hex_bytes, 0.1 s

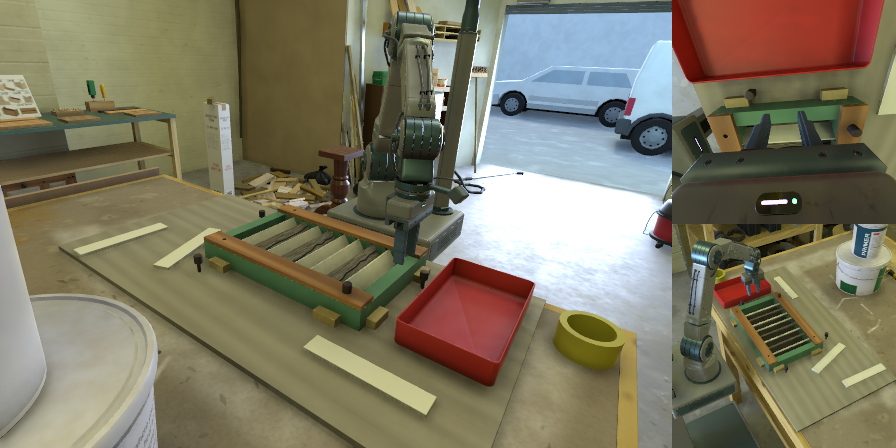R 151 349 676, 0 100 1, -58 1 -82, 38. Base. Camera 463, 2 40 92, 100 -4 0

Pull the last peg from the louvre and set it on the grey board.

79690880C800800800A73800800800
